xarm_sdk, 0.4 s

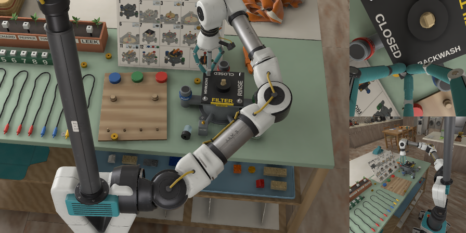R 634 -316 135, 0 0 -100, -54 84 0, 6, tips 0 -10 199, 4 2 199, -11 8 200. Base. Camera -460 -269 1411, 57 4 -82, 4 -100 -2
arm.set_servo_cartesian([634.1, -316.1, 135.2, -179.8, -0.1, -147.5])
arm.set_gripper_position(27)
arm.move_thumb(0.0, -9.9, 199.2)
arm.move_index(3.8, 2.1, 198.5)
arm.move_middle(-10.7, 7.9, 200.0)
base.move(0.0, 0.0, 0.0)

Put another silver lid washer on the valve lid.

arm.set_servo_cartesian([633.3, -316.6, 127.6, -179.8, -0.1, -147.6])
arm.set_gripper_position(0)
arm.move_thumb(0.0, -5.4, 197.6)
arm.move_index(0.8, 0.0, 197.0)
arm.move_middle(-4.3, 3.2, 197.0)
base.move(0.1, 0.0, 0.0)
